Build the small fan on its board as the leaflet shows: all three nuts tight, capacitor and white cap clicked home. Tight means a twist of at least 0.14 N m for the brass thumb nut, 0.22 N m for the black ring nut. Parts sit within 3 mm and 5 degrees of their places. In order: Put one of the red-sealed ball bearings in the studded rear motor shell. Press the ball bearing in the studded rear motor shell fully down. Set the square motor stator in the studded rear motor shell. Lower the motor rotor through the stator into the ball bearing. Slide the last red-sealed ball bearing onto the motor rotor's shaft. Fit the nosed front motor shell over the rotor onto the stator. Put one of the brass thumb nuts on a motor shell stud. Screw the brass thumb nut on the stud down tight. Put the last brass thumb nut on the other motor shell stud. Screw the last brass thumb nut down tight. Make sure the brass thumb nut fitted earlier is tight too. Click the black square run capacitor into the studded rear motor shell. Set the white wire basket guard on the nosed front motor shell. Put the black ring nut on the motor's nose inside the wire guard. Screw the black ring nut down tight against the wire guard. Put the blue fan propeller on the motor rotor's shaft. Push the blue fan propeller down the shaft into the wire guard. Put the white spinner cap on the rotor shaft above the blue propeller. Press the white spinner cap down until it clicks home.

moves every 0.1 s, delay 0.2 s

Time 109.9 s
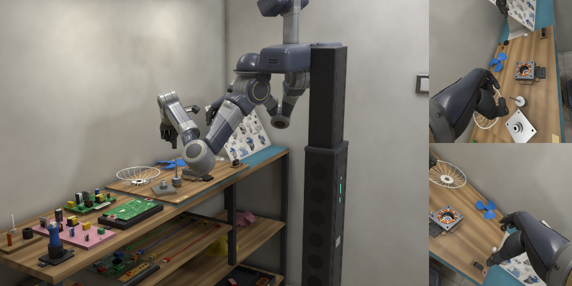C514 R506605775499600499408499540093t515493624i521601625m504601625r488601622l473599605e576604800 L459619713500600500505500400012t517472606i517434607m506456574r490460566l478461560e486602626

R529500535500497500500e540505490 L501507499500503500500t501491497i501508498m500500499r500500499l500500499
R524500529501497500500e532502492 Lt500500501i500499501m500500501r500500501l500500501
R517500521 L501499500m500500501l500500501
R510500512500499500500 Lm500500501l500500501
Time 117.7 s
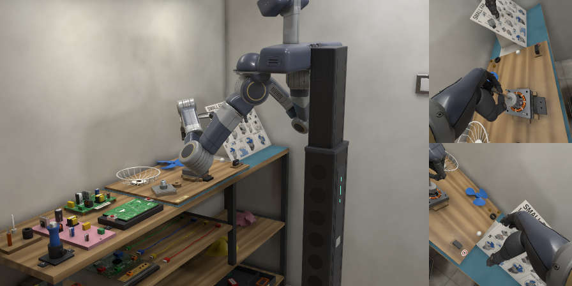C514 R522605796499600499406500534093t515493624i521601625m504601625r488601622l473599605e602608794 L476626741499600506496506400000t517465607i520447608m506455563r490457556l478458551e483607642

hold
hold
hold
L501503498501500499500
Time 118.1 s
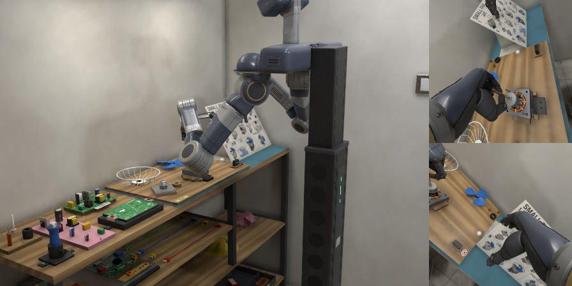C514 R522605796499600499406500534093t515493624i521601625m504601625r488601622l473599605e602608794 L476626741499600506496506400000t518465607i519447608m506455563r490457556l478458551e484607642

L501508498502500498500
L501511499502500499500
L501510499
L500506499
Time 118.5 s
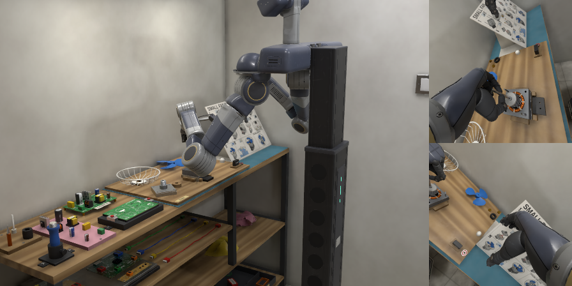C514 R522605796499600499406500534093t515493624i521601625m504601625r488601622l473599605e602608794 L477629740501600508496508400000t519465607i519447608m506455563r490457556l478458551e486609641

hold
L501499499
hold
L501499499
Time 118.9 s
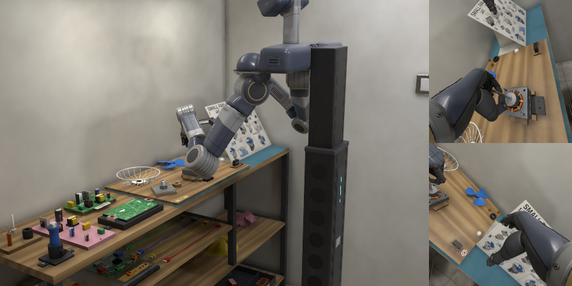C514 R522605796499600499406500534093t515493624i521601625m504601625r488601622l473599605e602608794 L476631740501600508496508400000t519465607i519447608m506455563r490457556l478458551e488610640

L501503499
L501508499
L501509499
L500509499
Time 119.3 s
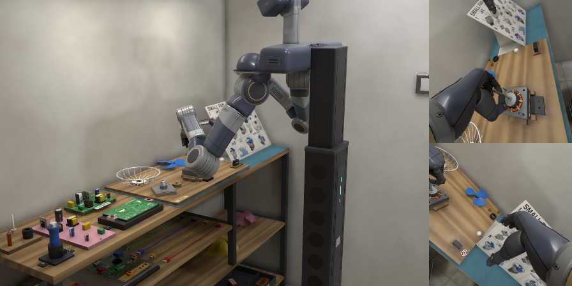C514 R522605796499600499406500534093t515493624i521601625m504601625r488601622l473599605e602608794 L477633740501600508496508400000t519465607i519447608m506455563r490457556l478458551e489611640

L500508499
L501505499
L501502499t500495498
hold
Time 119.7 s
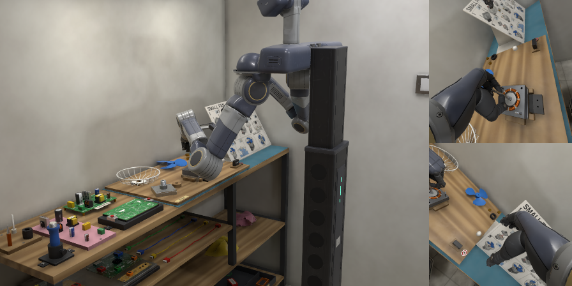C514 R522605796499600499406500534093t515493624i521601625m504601625r488601622l473599605e602608794 L476637740501600508496508400000t519465607i519447608m506455563r490457556l478458551e491612640

hold
Lt500496498i501505497
Lt500499499i500502499
Lt500501500i500499500
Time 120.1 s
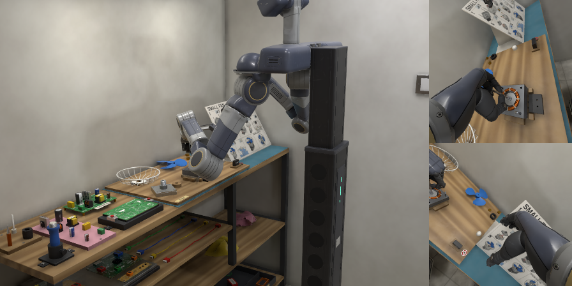C514 R522605796499600499406500534093t515493624i521601625m504601625r488601622l473599605e602608794 L477637740501600508496508400000t518465607i519447608m506455563r490457556l478458551e492612639

Lt500502500i500498500
Lt500503500i499497499
Lt500504500i499496499
Lt500507501i499490500m500501505r500502504l500502503
Lt500503500i499491500m500502507r500501504l501503505
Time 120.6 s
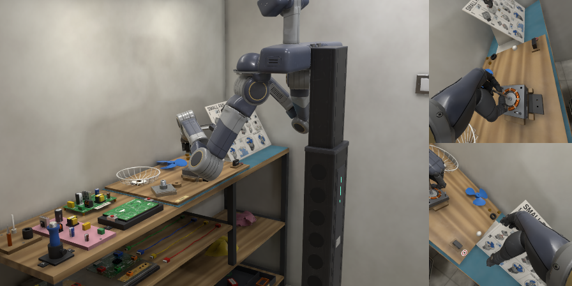C514 R522605796499600499406500534093t515493624i521601625m504601625r488601622l473599605e602608794 L477637740501600508496508400004t518468607i519444608m506455563r490457556l478458551e491612640

Lm500501507r500502507l500501503
Lm500500506r500500504l501501505
Lt499500500m500499504r500500503
L501494499r500500502l501501504
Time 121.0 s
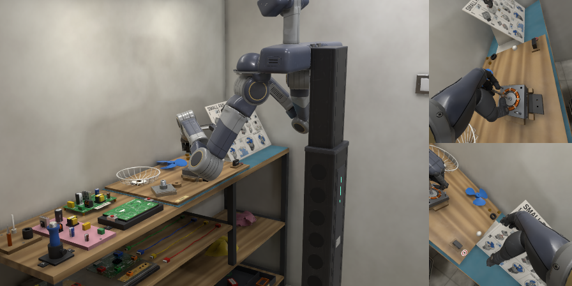C514 R522605796499600499406500534093t515493624i521601625m504601625r488601622l473599605e602608794 L477637740501600508496508400011t518472607i517434608m506457570r490459562l478460555e491612640

L501487499m500500501r500501503l500500502
L500480499m500500501r500500502
L500476499r500500501
L501478499
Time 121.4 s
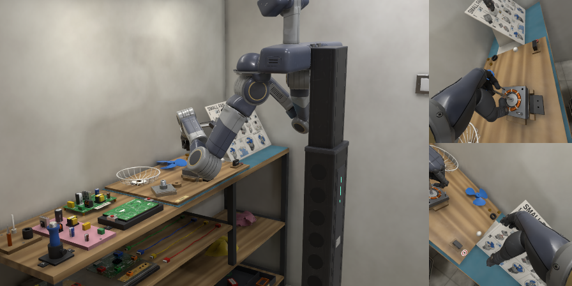C514 R522605796499600499406500534093t515493624i521601625m504601625r488601622l473599605e602608794 L477633740501600508496508400012t517472607i517434608m506457574r490460565l479461559e490612640

L501483500
L501491500e492494500
L501497499
hold
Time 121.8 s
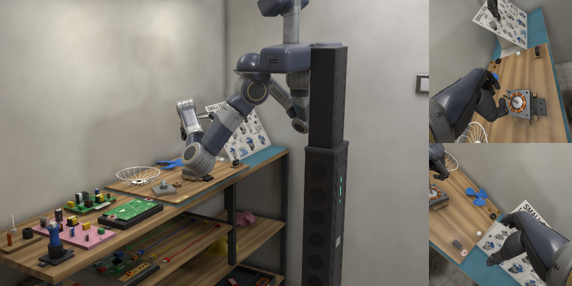C514 R522605796499600499406500534093t515493624i521601625m504601625r488601622l473599605e602608794 L477625741501600508496508400012t517472607i517434608m506457574r490459566l479461560e485608641

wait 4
Rm500499500
Rt500499500i498502500m500485499r500493500l499500500
Rt500497499i496503499m500458485r500464493l501481505
Rt500496499i495503499m501448461r502444471l505451495
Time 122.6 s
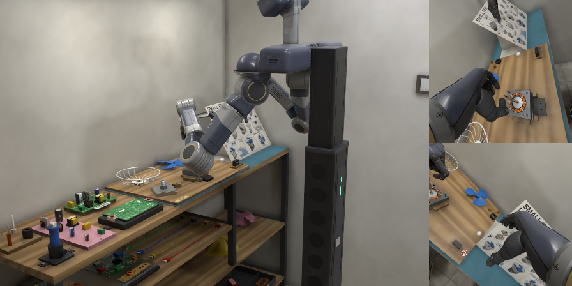C514 R522605796499600499406500534093t515493624i521601625m504600625r488601622l473599605e602608794 L477625740501600508496508400012t517472607i517434608m506457574r490459566l479461560e484607641

Rt500496499i496503499m502464455r503452449l507443467
Rm502486467l504465452
Rm501497486l501493464
Rr500500495l500501486
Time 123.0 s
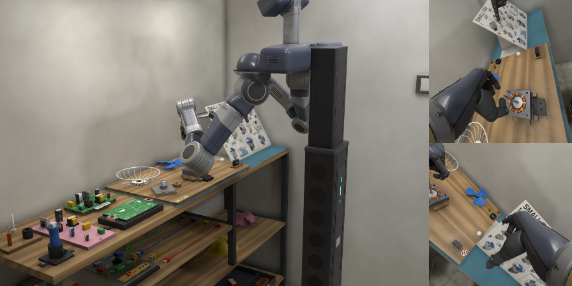C514 R522605796499600499406500534072t515488623i515605624m506545582r490540581l479539587e602608794 L477625740501600508496508400012t517472607i517434608m506457574r490459566l479461560e484607641

Rr500501495l501500495
Rl500500496
hold
hold
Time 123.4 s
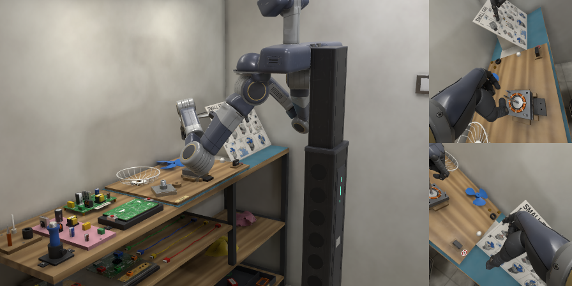C514 R522605796499600499406500534072t515488623i515606624m506543575r490540568l479538562e602608794 L477625740501600508496508400012t517472607i517434608m506457574r490459566l479461560e484607641

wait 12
R501499498t500501500i500497501 L500498498
R506500491499502500500t500509502i500485502 L498492494500498500500
R510505483499503500500t500513501i500483498 L496484489500494500500
R512518481498504501500t500514499i500487495 L493475483499491500500
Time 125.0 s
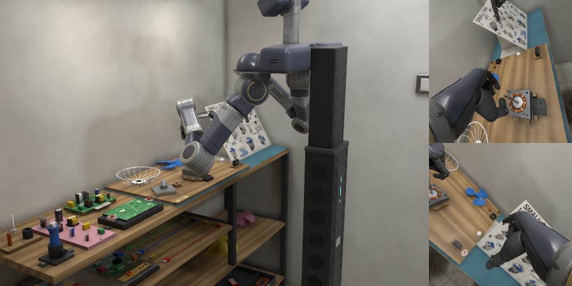C514 R523605794499600499406500535066t515490624i515600625m506543575r490540566l478539559e602609793 L476623740501600508498508400012t517472607i517434608m506457574r490459566l479461560e484607640

R512530483497505501500t500511494i500488484 L491469478499489500500
R508533488497505501500t500511488i501489485e511526439 L490473477499489500500
R503532494498505501500t501511485i502490490e511516448 L490480477499490500500
R501530498499504501500t501512488i501492497e521503469 L489483477499490500500
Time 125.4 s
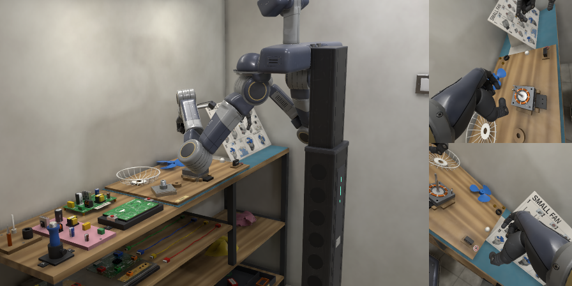C514 R527617787498600495409500542038t515508618i515579611m506543575r490540566l478539559e607620772 L472612731499600507513507401012t517472607i517434608m506457574r490459566l479461560e482604637

R501527499499503501500t501511493i500496499e541482508 L490488479499491500500
R503525499498503501500t499502499i500497499m500500499e547469531 L492493481498493500500
R504524498497502501500t500509497i502488496m500500497r500500498l500501498e538468531 L492495482499494499500
R502522498498502501500t500502500i500499501m500501500r499500500l501500500e526473523 L492496481499493499500
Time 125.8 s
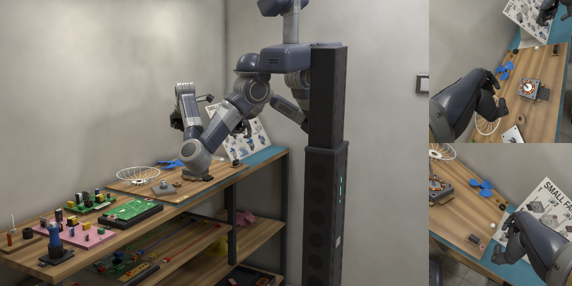C514 R527629787496600493412500547022t516521607i517572607m506543574r490540566l478539559e622614771 L467606721499600505527506404012t517472607i517434608m506457574r490459566l479461560e483603632

R501526498498503501500t501500499i500500501m500500501e520475519 L489497474499492500500
R502534497498504501500t501498501i499505502r500500501l500500501e517477516 L483499464499489500500
R503533497498504501500e512483512 L480500458499487499500
R503525498499503501500e506488510 L480499457498486499500
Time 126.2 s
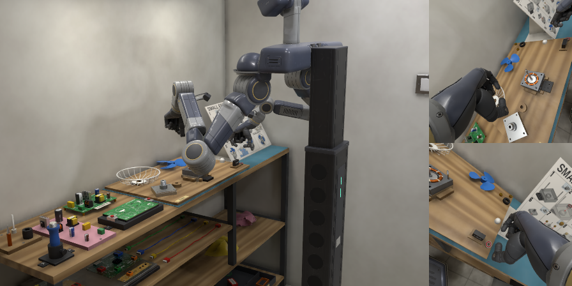C514 R527640786495599490413500550018t517523606i517568607m506544574r490540566l479539559e630605778 L463605712499600504537505407012t517472607i517434608m506457574r490459566l479461560e486603628

R502515499499502501500i500501500e502493507 L480499457498486500500
Re501497503 L480500457498486500500
L481500459498487499500
L483500462499488499500
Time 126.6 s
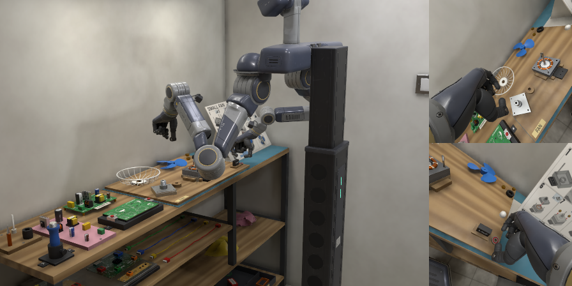C514 R528649786493599488416500554019t517523607i517570608m506543574r490540566l478539559e633599783 L452605690499600502558502419012t517472607i517434608m506457574r490459566l479461560e497605618

L486499469499490500500e510498490
L490499478499493500500e505496492
L494499487499495500500
L498500495
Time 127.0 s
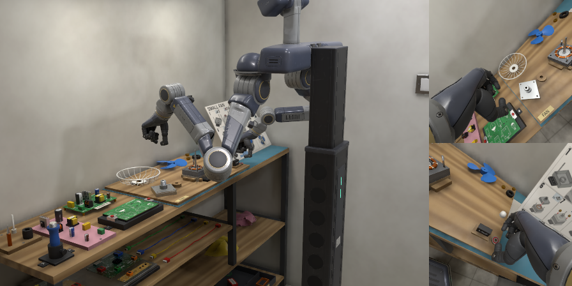C514 R528649785493599488416500554019t517523607i517571608m506543574r490540566l478539559e633599783 L446605677500600501569501428012t517472607i517434608m506457574r490459566l479461560e502605615

hold
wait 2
R501500499
hold
hold
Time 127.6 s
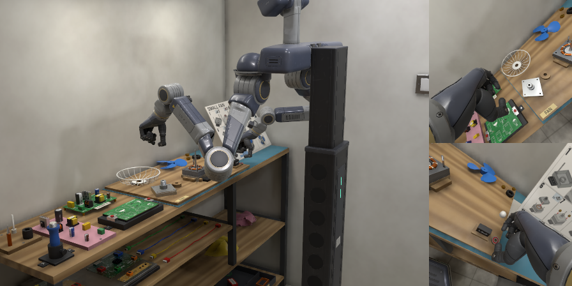C514 R528649785493599488416500553019t517523607i517571608m506543574r490540566l478539559e633599783 L445605675500600500572500430012t517472607i517434608m506457574r490459566l479461560e502605614

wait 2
R500507501e499496506
R500514501e499492512
R501515500e498492513
R501514500e498493512
R501513500500500501500e497495509
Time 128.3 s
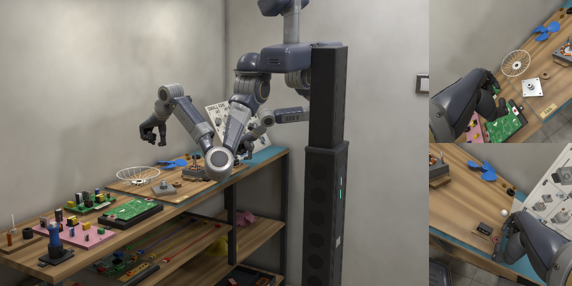C514 R528653786493599488416500553019t517523607i517571608m506543574r490540566l478539559e632597787 L445605675500600500571500430012t517472607i517434608m506457574r490459566l479461560e502605614

R501511500e498497505 L501499499
R501506499e498499502
R501503499
hold
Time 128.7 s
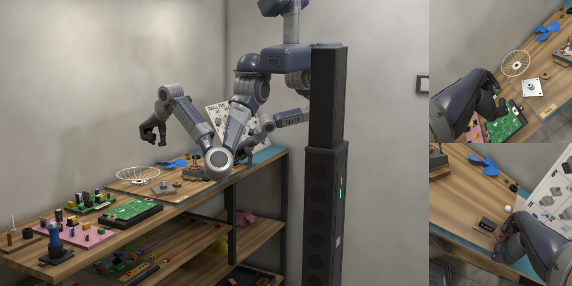C514 R528658786492599488416500553019t517523606i517570608m506543574r490540566l478539559e632595789 L445605675500600500571500430012t517472607i517434608m506457574r490459566l479461560e502605614

hold
R501501500t500500501e499499502
Rt500504500i500496500e498497505
Rt500505500i500495500
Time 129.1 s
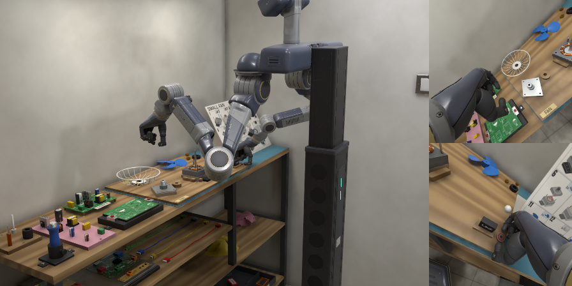C514 R528658786492599488416500554019t517523606i517571607m506543574r490540566l478539559e631595790 L445605675500600500571500430012t517472607i517434608m506457574r490459566l479461560e502605614

R501500500i501495500
Ri501495500
Ri500495500
Rt500502500i500495500
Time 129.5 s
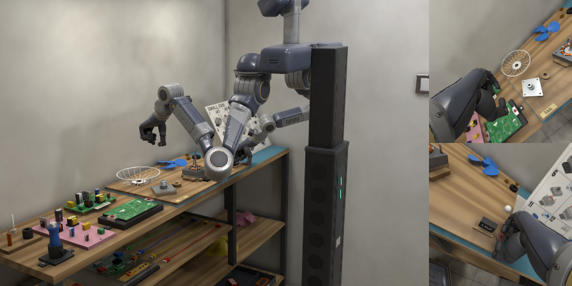C514 R528658786492599488416500554012t517527606i518565607m506543574r490540566l478539559e631594791 L445605675500600500571500430012t517472607i517434608m506457574r490459566l479461560e502605614

Rt500503500i500495500
Rt501500500i500499500
Rt501502499i501498498m500500497r500500497l501500498
R501501499
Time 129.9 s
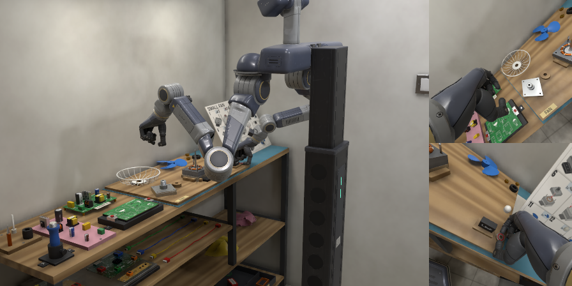C514 R528658786492599488416500554009t517529606i518561608m506543574r490540566l478539559e631594791 L445605675500600500571500430012t517472607i517434608m506457574r490459566l479461560e502605614

Rt500504499i501496499m500500497r500500497l501500497
Ri500495499m500500497r500500497
R500499500m500500497r500500497l500500498
R501496500m500500497r500500497l500500498e498496505
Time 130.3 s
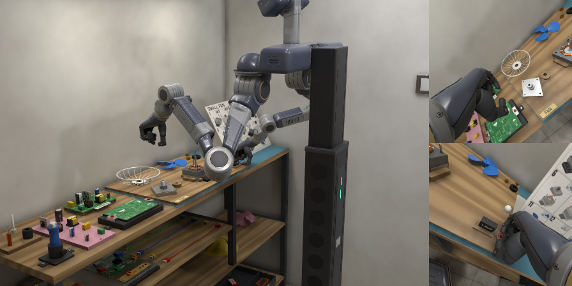C514 R528658786492599488416500554008t518530606i518562608m506543570r490540562l479539556e631594791 L445605675500600500571500430012t517472607i517434608m506457574r490459566l479461560e502605614

R501492500e498492509
R501489499m500500497r500501498l500501498e498489511
R501486499e497489510
R500484500t500501498i501496498m500501498l500501499e498490509
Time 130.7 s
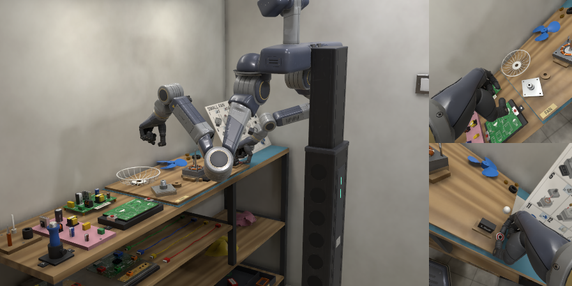C514 R528656786493599488416500554008t518530607i518562608m506543567r490540560l479540554e631592793 L445605675500600500571500430012t517472607i517434608m506457574r490459566l479461560e502605614

R500485500i501497498m500501501r499501500
R501491499t499501499m500500502l500500501
Rr500501501
Rr500500501
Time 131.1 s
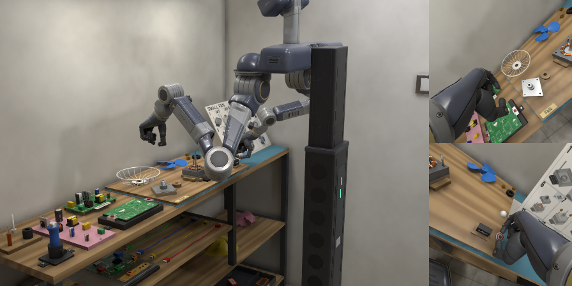C514 R528650786492599488416500553008t518530606i518562608m506544566r490541559l478541553e630588797 L445605675500600500571500430012t517472607i517434608m506457574r490459566l479461560e502605614

hold
hold
hold
hold
